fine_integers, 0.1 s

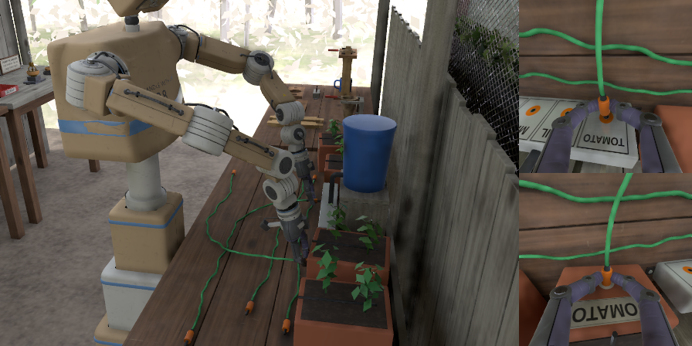R 517 -172 59, 28 10 -95, 8 99 13, 8, tips 0 -11 145, 0 14 146. L 511 207 41, 33 -14 -93, 0 99 -14, 8, tips 0 11 144, 0 -14 146. Base. Camera 588 -1269 809, -16 90 -41, 98 17 0
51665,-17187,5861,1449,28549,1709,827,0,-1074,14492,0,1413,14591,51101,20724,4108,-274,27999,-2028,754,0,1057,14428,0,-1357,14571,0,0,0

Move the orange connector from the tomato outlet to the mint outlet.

51603,-17194,5857,1447,28556,1703,0,0,426,13793,0,-986,13491,50872,20620,4129,-269,28002,-2030,0,0,-2413,11999,0,3619,10416,6,1,3
